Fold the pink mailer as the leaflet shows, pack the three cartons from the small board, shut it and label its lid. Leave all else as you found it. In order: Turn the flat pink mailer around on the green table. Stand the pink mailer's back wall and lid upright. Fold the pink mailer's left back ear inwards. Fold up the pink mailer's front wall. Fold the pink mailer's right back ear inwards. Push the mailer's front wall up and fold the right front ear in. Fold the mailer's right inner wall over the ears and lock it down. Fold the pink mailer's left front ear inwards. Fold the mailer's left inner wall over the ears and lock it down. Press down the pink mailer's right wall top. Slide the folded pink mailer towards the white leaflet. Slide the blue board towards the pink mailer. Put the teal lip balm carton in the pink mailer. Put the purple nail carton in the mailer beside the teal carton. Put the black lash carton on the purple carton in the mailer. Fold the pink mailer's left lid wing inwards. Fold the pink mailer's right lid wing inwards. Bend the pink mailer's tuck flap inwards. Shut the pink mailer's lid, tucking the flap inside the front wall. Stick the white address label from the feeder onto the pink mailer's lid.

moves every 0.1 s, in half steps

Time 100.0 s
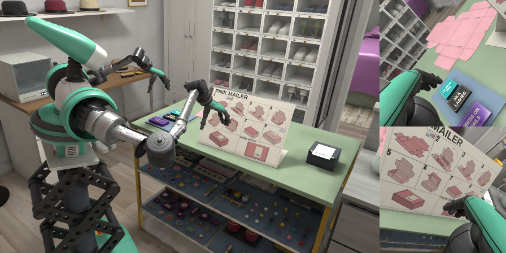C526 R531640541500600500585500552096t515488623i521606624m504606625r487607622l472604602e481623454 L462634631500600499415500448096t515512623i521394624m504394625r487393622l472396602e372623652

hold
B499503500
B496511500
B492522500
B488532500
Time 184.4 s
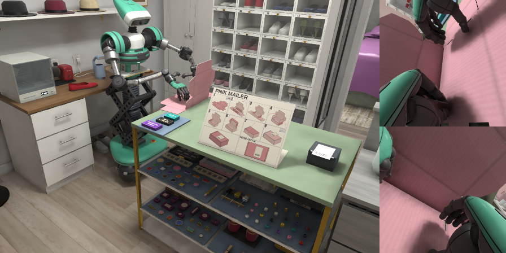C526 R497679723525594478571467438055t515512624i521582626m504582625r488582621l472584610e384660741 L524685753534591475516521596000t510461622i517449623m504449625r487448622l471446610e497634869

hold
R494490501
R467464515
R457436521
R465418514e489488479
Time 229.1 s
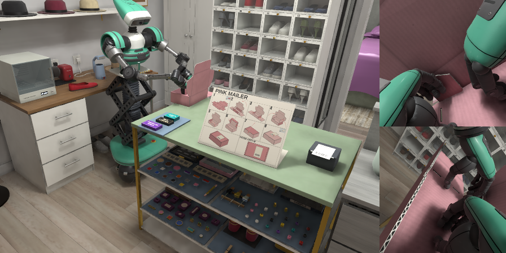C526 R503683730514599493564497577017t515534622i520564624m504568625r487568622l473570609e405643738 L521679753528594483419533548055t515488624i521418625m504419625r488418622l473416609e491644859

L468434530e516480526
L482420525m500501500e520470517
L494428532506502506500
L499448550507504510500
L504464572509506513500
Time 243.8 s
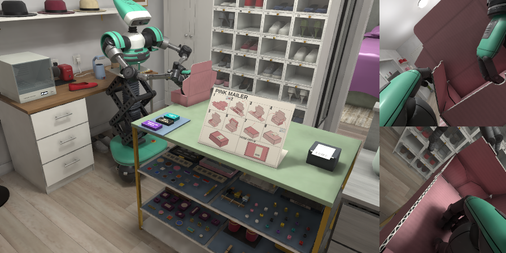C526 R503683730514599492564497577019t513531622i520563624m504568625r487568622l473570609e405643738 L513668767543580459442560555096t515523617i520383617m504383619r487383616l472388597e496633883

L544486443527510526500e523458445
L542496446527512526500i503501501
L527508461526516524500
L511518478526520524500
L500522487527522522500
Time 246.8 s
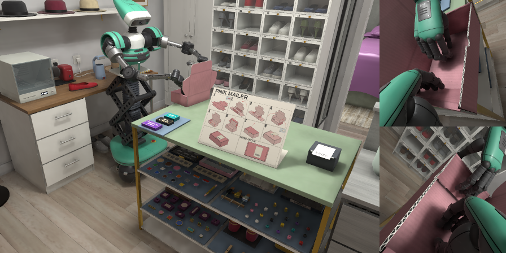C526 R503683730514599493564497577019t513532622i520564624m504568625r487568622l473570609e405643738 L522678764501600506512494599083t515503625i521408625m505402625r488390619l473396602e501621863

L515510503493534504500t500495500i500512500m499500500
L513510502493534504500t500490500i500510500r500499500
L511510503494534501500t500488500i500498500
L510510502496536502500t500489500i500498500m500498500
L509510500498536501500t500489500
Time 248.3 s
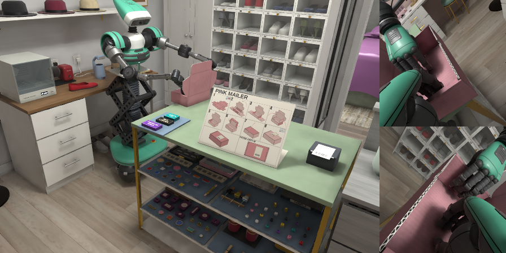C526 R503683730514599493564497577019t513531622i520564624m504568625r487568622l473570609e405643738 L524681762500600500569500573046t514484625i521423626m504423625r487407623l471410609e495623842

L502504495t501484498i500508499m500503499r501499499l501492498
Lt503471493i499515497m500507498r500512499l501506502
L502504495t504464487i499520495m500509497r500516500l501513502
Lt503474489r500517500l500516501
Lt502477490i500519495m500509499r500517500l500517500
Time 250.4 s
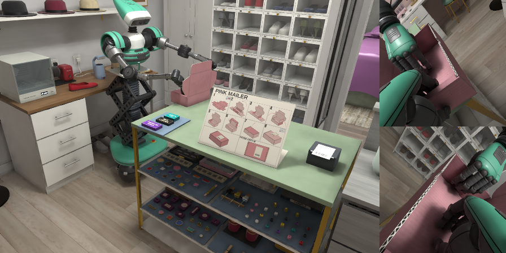C526 R503683730513599492564497577020t513531623i520563624m504568625r487568622l473570609e405643738 L525682762500600499568500573004t516459621i521441624m504440623r488439621l473439609e495624841

Lt500501500i500499500m500499500r499499500l500498500
Li499498500m500498500r499498500l500497500
L498512492t500500499i500497500m500497500r500497500l500496500
Lt500500499i500497500m500497500r500496500l500497500
Lt500501499i500496500m500496500r500495500l500496500
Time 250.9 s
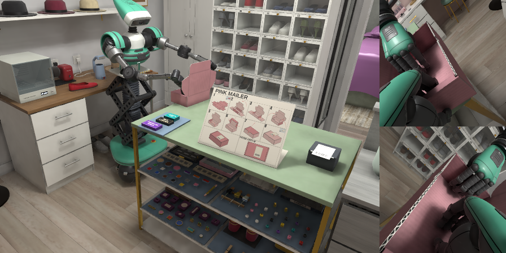C526 R503683730513599492564497577019t513531622i520563624m504568625r487568622l473570609e405643738 L524684761500600500568500573012t516464622i521438624m504437623r487436621l473434609e494624841

Li500498500m500498500
hold
Li500501500
L501496497
L501460497
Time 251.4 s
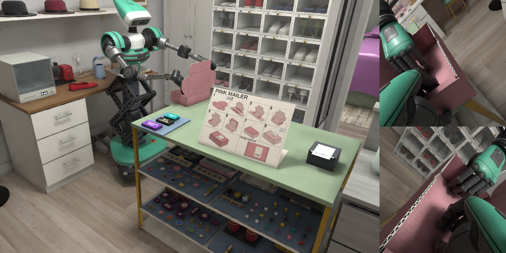C526 R503683730513599492564497577019t513531622i520563624m504568625r487568622l473570609e405643738 L524683761500600500569500573015t516466622i520437624m504435623r487433621l473432609e494624841

L503418496t500498499e516462517
L509398491t500497499e513448502
L517406489
L531442495
L541478505t500505502i500498501m500499501r500499501l500497500
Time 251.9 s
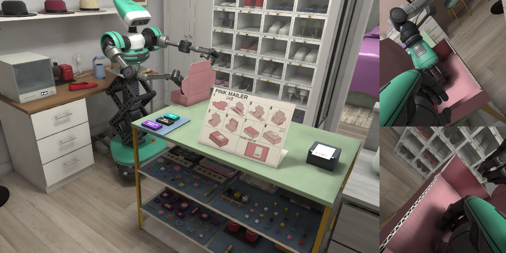C526 R503683730513599493564497577019t513531622i520563624m504568625r487568622l473570609e405643738 L528662760500600500568500573013t516464621i520437624m504435623r487433621l473432609e496614840

L530512509t499508503i500496501m500498501
L514526504t499509503m500497501
L506532499t500506502i500497501m500498501l499499500
L505530497t500504501
L503528496
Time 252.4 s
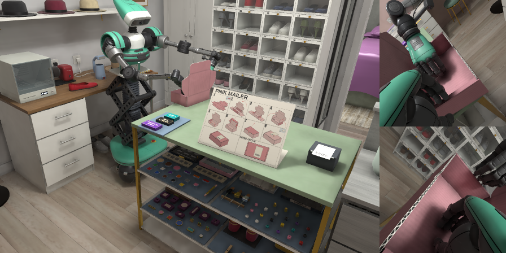C526 R503683730513599492564497577019t513531622i520563624m504568625r487568622l473570609e405643738 L531666761500600499569501573026t515474624i521434625m504432625r487432622l472429609e494614836

L504530498
L504532500i501497501
Lm500499500
Li501495501
Lm500498501
Li501494502m500498501
Li501493502
hold
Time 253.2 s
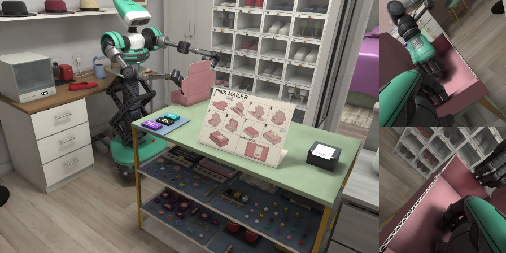C526 R502683730514599492564497577019t513531622i520563624m504568625r487568622l473570609e405643738 L531667761499600498568502573026t515474624i521434624m504432625r487432622l472429609e493614835

Li501493502m500498501
L505522502i501492503
L505490502
L504458500504496498500i500492502m500498501
L495454487498484501500i500498500m500501500
L482478475496474505500i499504499
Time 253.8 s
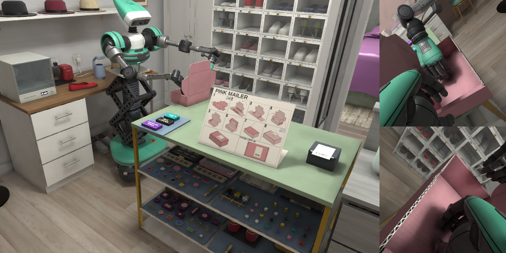C526 R503683730513599492564497577019t513531622i520563624m504568625r487568622l473570609e405643738 L530660760499600498563502578031t515474624i521427627m504431626r487432622l472429609e496613840

L466500457494468506500i500505499e516516539
L458502443492470506500e509512525
L470502457494480506500
L490502481
hold
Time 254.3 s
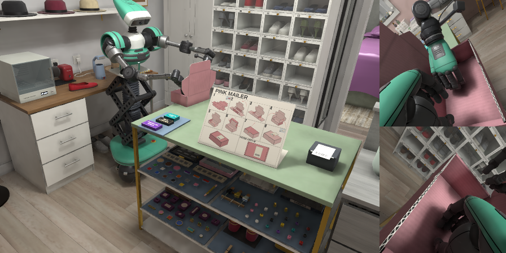C526 R503683730513599493564497577019t513531622i520563624m504568625r487568622l473570609e405643738 L523660752496600494548507587028t515474624i521431626m504432626r487432622l472429609e498616845

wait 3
L504506498
hold
hold
L503502496
hold
R494524497
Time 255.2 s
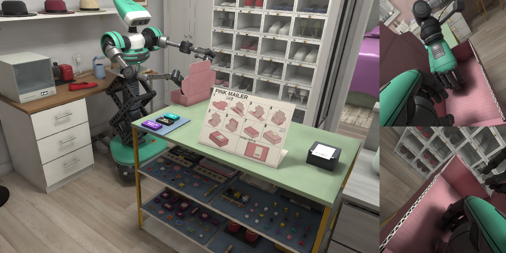C526 R503683730513599492564497577019t513531622i520563624m504568625r487568622l473570609e405643738 L523660752496600493548507587028t515474624i521431626m504432626r487432622l472429609e498616845

R498488496
R501444497500502504500
R502408495500508500500
R493404490500514500500t500498500i500501500m500501500
R475426479501518502500e479486473
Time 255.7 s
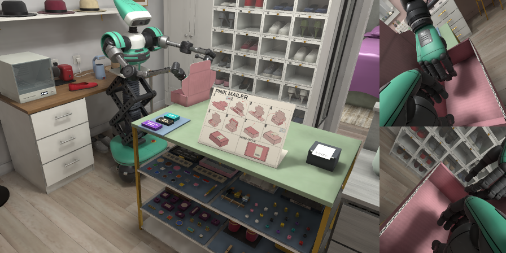C526 R503671729511599492567498574026t515527624i521567625m504568625r487568622l473570609e405640735 L524661751496600494548507587028t515474624i521431626m504432626r487432622l472429609e498616845

R463446468502518504500
R455470458504506507500
R457488457508490511500t501500501
R459496461511480512500
R462498462510480511500
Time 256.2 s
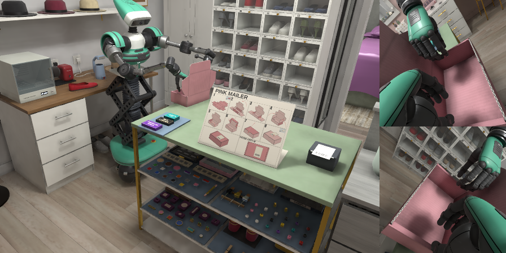C526 R493661720505600495569500572028t515525624i521568625m504569625r487568622l473570609e401635730 L523661751496600494548507587028t515474624i521431626m504432626r487432622l472429609e498616845

R467502463507484510500
R473506467504490507500
R485516481
R495526491
R499530498
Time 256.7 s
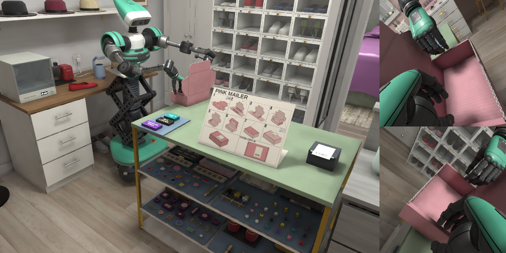C526 R486663712500600500562500578028t515525625i521568625m504569625r487568622l473570609e402632728 L523661751496600494548507587028t515474624i521431626m504432626r487432622l472429609e498616845

R498528501
R497530499
R496538497i500502501
Ri500503502
R495536496i500504502m500503502
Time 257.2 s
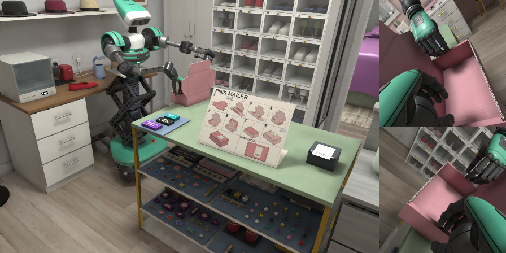C526 R486665713502600501562498578025t515525625i521565624m504566624r487568622l473570609e402633729 L523660752496600493548508587028t515474624i521431626m504432626r487432622l472429609e498616845

Ri500506503
Rm500504503
Ri501507503m500505503 L503502496502500499500
Ri501508503
Rm500505502
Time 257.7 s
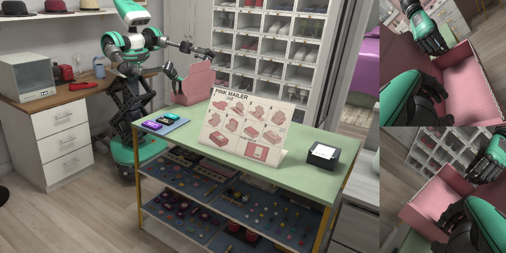C526 R486665713502600501562497578026t515525625i521565625m504567625r487568622l473570609e402633729 L523660752497600494548507587028t515474624i521431626m504432626r487432622l472429609e498616845

Ri501509502
R497532495
R498500496i501509502 L504502495
R499466498497502506500
R504462503498512501500
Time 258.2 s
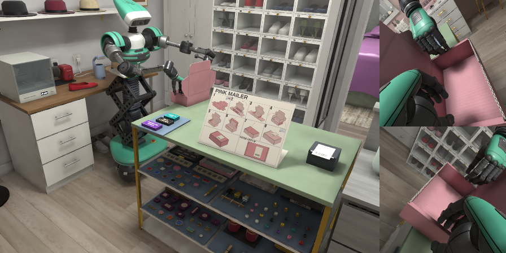C526 R486662712500600501562499578032t515525625i522574627m504571627r487568622l473570609e402632728 L523661751497600494548507587028t515474624i521431626m504432626r487432622l472429609e498616845

R509474509501522497500i500496499m500498499
R516496521504528495500i499494499m500497499
R527498529504530495500i499494499m500497499
R535502536504532495500i500497499
R538500538504530495500i500499499
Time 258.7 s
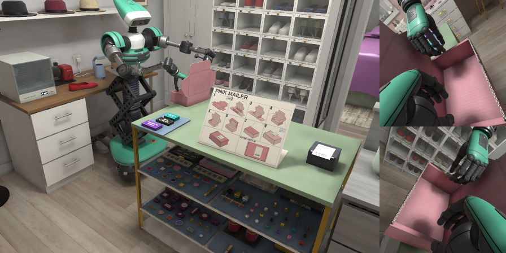C526 R491659718504600503579495561028t515525625i521568626m504569626r487568622l473570609e399637729 L523661751497600494548507587028t515474624i521431626m504432626r487432622l472429609e498616845

R526500527503518496500
R510500511
R501500502
hold
hold
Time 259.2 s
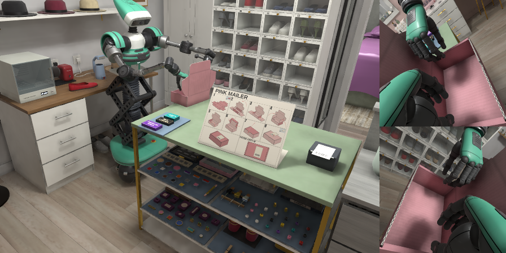C526 R495659721506600504584493554028t515525625i521568625m504568626r487568622l473570609e400639731 L523661751497600494548507587028t515474624i521431626m504432626r487432622l472429609e498616845

hold
R498500501
R496500502
hold
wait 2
R506502506501516497500t500506500i500495500m500494500r500495500l500495500 L493502495496486502500t500495500i500506500m500506500r501505500l500505500
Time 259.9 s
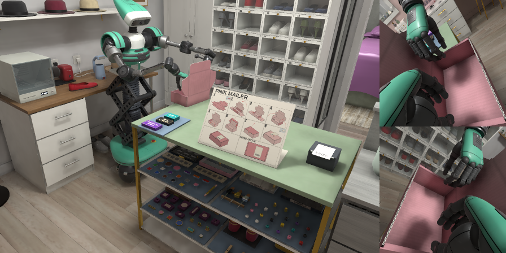C526 R495659721506600504584493554028t515525625i521568625m504568626r487568622l473570609e399640731 L523661751497600494548507587028t515474624i521431626m504432626r487432622l472429609e498616845

R512504510503530492500 L485504490492472502500
R513506511502536490500t500506500i500495500m500494500r500494500l500495500 L483506489488464504500t500495500i500506500m500506500r500505500l500505500
R511506512502536490500t500504499i500498500m500498499l500497500 L487506489488464504500t500497499i500503499m500501499r500503500l500504500
R510510511503536489500t501511497i500495499m500496499 L491510491488464504500t501489497i499507498m500503499
R508514507502536487500t500501500i500498500m500499500 L495510491488466502500t500499500i500502500m500501500
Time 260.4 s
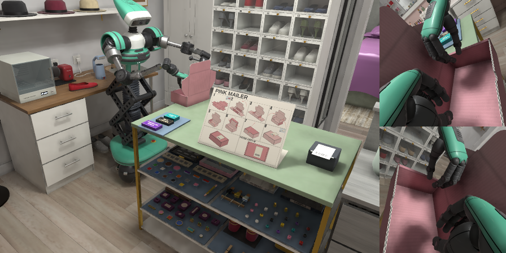C526 R498661724513599504594486530015t516533624i521563625m504562625r487562622l473564609e393648733 L520662748497599486524514596015t515468624i521439625m504438625r487438622l472435609e500620856

R506514503501534486500i500499500 L499512494485466501500t500494498i500504499m500503499
R504514503498532483500t499495501e465532512 L503514496484466499500t501490497i500505498m500504499
R503518501498532483500m500501500 L502520499483466498500t500503501i500498500m500499500
R504522500498534483500 L503520496483466498500m500498501
R506526499498534483500 L502524495483468498500t499509503
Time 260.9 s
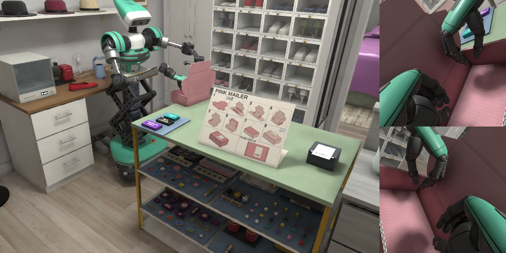C526 R500665724529596497596471498014t515532624i521561625m504561625r487562622l473564609e385657737 L521666746505596471492529595009t516464623i521441625m504440625r488438622l472436609e501622865

R506528499498532483500 L503530494483468498500
R507534496498532483500 L503536492483466498500
R508540494498532483500 L504542491484468499500
R511558492498524488500 L509556486486476499500e477558490
R514570488498516492500 L511568483492482497500
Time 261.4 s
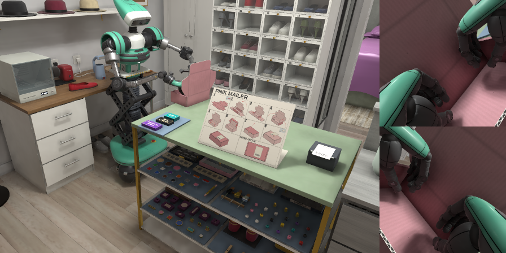C526 R502673723540591488587458474014t515532624i521561625m504561625r487562622l473564609e382666747 L522675744514591461470541586014t515468625i521439625m504439625r488438622l472436609e497633867

R515552485 L488550473497486499500
R513520486 L463522465500486500500
R509504484 L456500464499486498500
R511504483 L464500470499486498500
R514504479500498500500t499497501 L476500472500486500500
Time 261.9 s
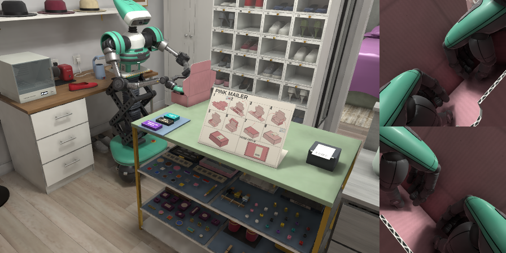C526 R506681719542590485585456471012t516535624i521561625m504561625r487561622l473564609e384665749 L515682736520590461459544580014t515468625i521439625m504439625r488438622l472436609e490644859

R515504476500496500500 L486502473500486500500
R516502471500494500500t499496502 L494500476500486500500
R516504467500494500500t499495502 L500500479500486500500
R518504466500494500500r501502500 L508500480500490500500
R518504466t499494501 L517502480502494499500
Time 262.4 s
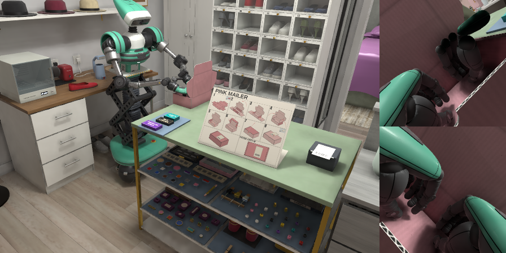C526 R510681712543590487586456474011t515535624i521561625m504561625r487561622l473564609e388661744 L514683730524590463449544574013t515467624i521439625m504439625r488438622l472436609e486647851

R519504467501496502500l500500499 L537500480500500500500
R519506467501494502500t499493501r500502500 L556500482500506500500
R519506467500494500500 L566500483500508500500
R519506467500494500500t500493501r499502500l499500500 L563500482500508500500
R517504468500494500500 L559500483500510500500e513462473
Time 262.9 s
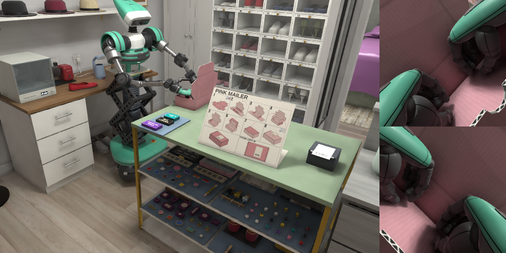C526 R516681704543590489587456478012t515534624i521561625m504561625r488562621l473564609e394654740 L527683725523590463452543576013t515467624i521439625m504439625r488438622l472436609e487641844

R515504469t500492501r499502501 L555498484499508498500e512460471
R510504481 L538498491e506474481
R505504493501498502500t499491502l499500501 L516498496498502501500e500490491
hold
L500500500500500500500
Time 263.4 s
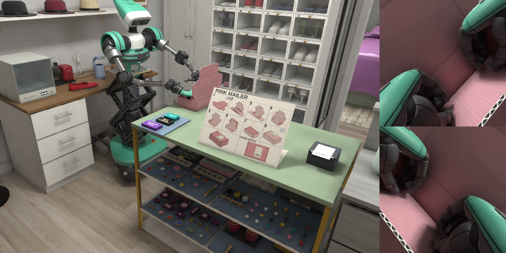C526 R518681700543590490587456480013t515533624i521561625m504561625r487562621l472564609e397650738 L535683723521590461456544578013t515467625i521439625m504439625r488439622l472436609e489636840

hold
hold
Rt499491502
Rl501500500
L498498501
hold
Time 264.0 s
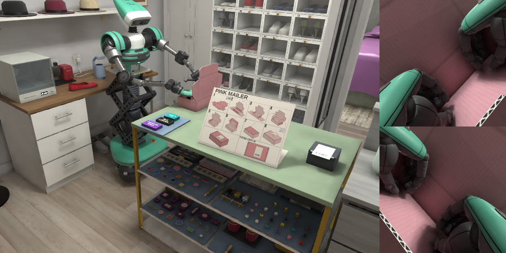C526 R518680700543590490587456480013t515533625i521561625m504561625r487562622l473564610e397650738 L535682723521590462456544578013t515467625i521439625m504439625r488438622l472436609e489636840

L499498503
Rt499491501
hold
Rr500502501
R491496505 L491486505t500504500i500495500m500496500r500496500l500496500
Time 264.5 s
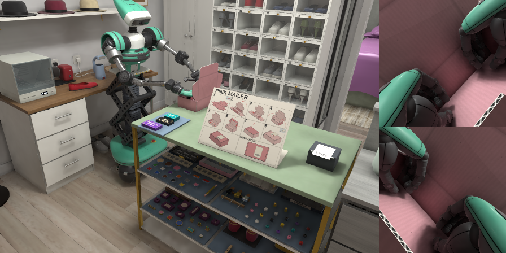C526 R518681700543590490587456480014t515532624i521561625m504561625r487562622l473564610e397650738 L535682724521590462456544578013t515467625i521439625m504439625r488438622l472436609e489636841

R474468516500500500500 L474454523t500510500i500490500m500490500r500490500l500490500
R463438524r500500499 L460422539t500515500i500485500m500486500r500490500l500488500
R461412525t501502500r500499499 L460400544501500502500t500518500i500483500m500485500r500488500l500486500
R465408519499502503500t501506499 L470400545504498507500t500515500i500486500m500486500r500485500l501488500e531462547
R462420509502504508500t501507499r500499500 L484416556509496518500
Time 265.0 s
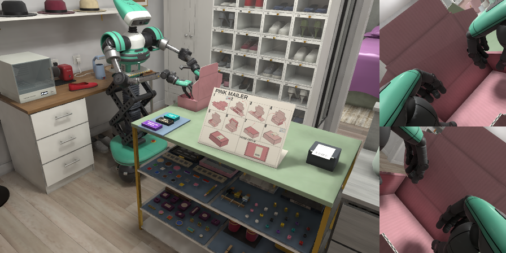C526 R510665705543590489587456479019t515527625i521561625m504562625r487563621l473564610e389653735 L527663732520590462454543578051t515487625i521420625m504421625r488423622l473419609e495633854

R457436500506508515500 L497436567517492527500m500495500l500496500
R445444491507510521500 L508448571519492531500l499497500
R433452481508512523500 L516458564514492531500
R428466475508512523500t500501500 L525472548501496531500l500498500
R428480470508512519500 L531482533491498530500
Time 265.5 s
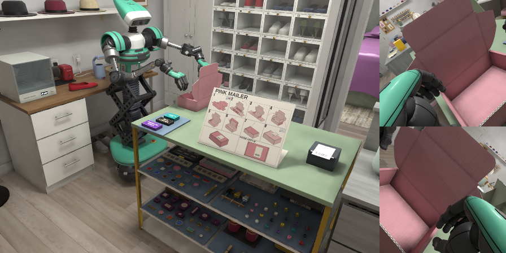C526 R493653701525596491591473468014t515532624i521561625m504562625r487562622l473564610e385649730 L529651749496595470440522577060t515491625i521416625m504416625r488415622l472413609e500625864

R429490468507514512500 L537488528484498529500
R428496466505516509500 L536486526482496530500
R428498466504516507500 L536488526479496529500
R427498464504514507500 L534488525479496529500
R427500464504514507500 L534490525479498529500
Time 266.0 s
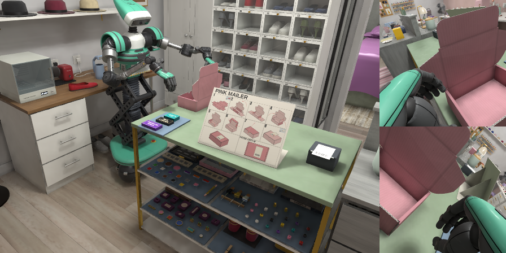C526 R474652691518598492587481455014t515532625i521561625m504562625r487562622l473564610e373649726 L537647755474585454433518572060t515491625i521416625m504416625r488415622l473413609e499627870

R426500462506516506500 L535492524481498528500
R425502461506516506500 L535494524480496526500e498510513
R424502459504516507500 L533494523478496527500e497510511
R421502458504516507500 L534496525479498529500
R420504456504516507500 L533496523479498529500
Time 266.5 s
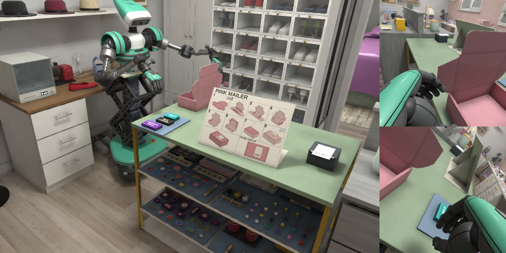C526 R454653681511599493580487442014t515532625i521561625m504562625r487562622l473564610e360648724 L546645761456566439427513567060t515491625i521416625m504416625r488415622l473413609e498630872

R420506456506516506500 L532498522479498529500
R419506454505516504500 L532500522481496528500
R416508452503516505500 L532500522481496528500
R416510452504514507500 L530500523478498527500
R415512450504516507500 L532500522478498527500
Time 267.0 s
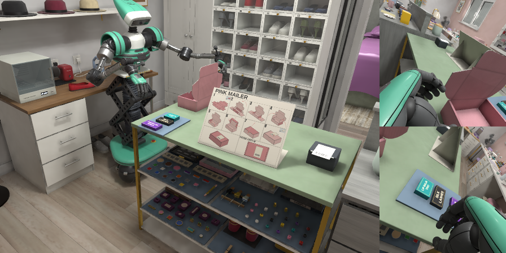C526 R435655670507600496573492432014t515532625i521561625m504562625r487562622l473564610e347646724 L553644766445544429423507564060t515491625i521416625m504416625r488415622l473413609e497634869

R412514449504516507500 L531504520481496528500
R411516447504516507500 L531502520481496528500
R409516444506516506500 L525502518484498525500
R408518442505516504500 L514500509
R420516452503512505500 L504500503497500504500
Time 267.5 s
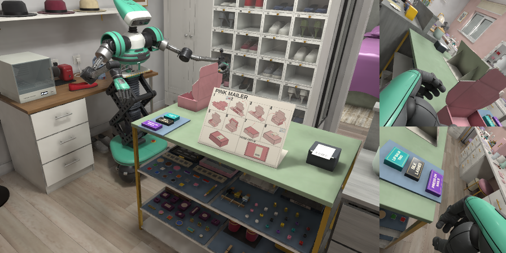C526 R410660654502600500562499421014t515532625i521561625m504562625r487562622l473564610e337643726 L559644770440521423421500561060t515491625i521416625m504416625r488415622l473413609e496635864

R455510474
L500500500
hold
R501498502500502500500
hold
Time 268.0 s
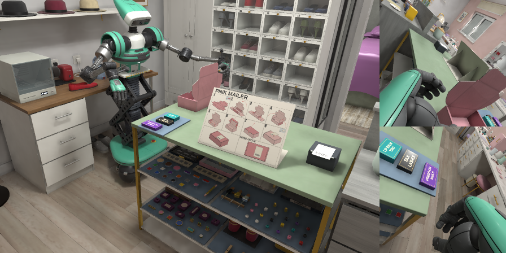C526 R406660652500600500560500420014t515532624i521561625m504562625r487562622l473564610e335643726 L559644770440521423421500561060t515491625i521416625m504416625r488415622l473413609e496635863

hold
hold
hold
Rt500497500i500505501m500501500
Rt499485502i501518503m500511502r501494497l501497499
Rt499470502i502531502m501526503r502478477l505483490
